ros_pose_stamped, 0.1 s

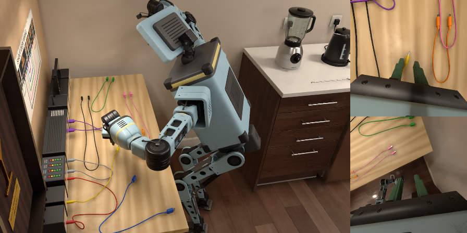R 411 -286 321, 14 3 -99, 21 -98 0, 31. L 403 334 58, 6 -34 -94, -99 -17 0, 26. Base. Camera -98 1547 1184, 14 -79 -59, -98 -21 5
right_pose: {position: {x: 0.4115, y: -0.2855, z: 0.3208}, orientation: {x: -0.992, y: -0.107, z: -0.069, w: 0.006}}
right_gripper: {position: 0.0308}
left_pose: {position: {x: 0.4031, y: 0.3343, z: 0.0575}, orientation: {x: 0.752, y: -0.635, z: 0.135, w: 0.115}}
left_gripper: {position: 0.0263}
base: {forward: 0.0000, left: 0.0000, turn_left: 0.000}

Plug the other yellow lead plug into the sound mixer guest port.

right_pose: {position: {x: 0.4114, y: -0.2854, z: 0.3211}, orientation: {x: -0.992, y: -0.107, z: -0.069, w: 0.006}}
left_pose: {position: {x: 0.4047, y: 0.3327, z: 0.0440}, orientation: {x: 0.745, y: -0.643, z: 0.133, w: 0.117}}
